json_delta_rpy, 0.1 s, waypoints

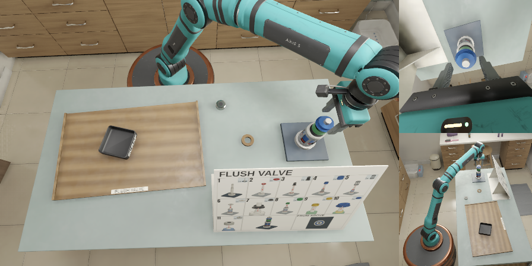R 870 96 1079, 0 0 -100, -80 59 0, 62. Base. Camera 868 -363 1688, -31 20 -93, 60 80 -3

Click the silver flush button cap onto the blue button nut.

{"arm": {"position": {"x": -61.7, "y": -27.3, "z": 20.2}, "rotation": {"roll": 0.0, "pitch": -0.2, "yaw": 0.4}}, "base": {"forward": 0.0, "left": -0.1, "turn_left": 0.0}}
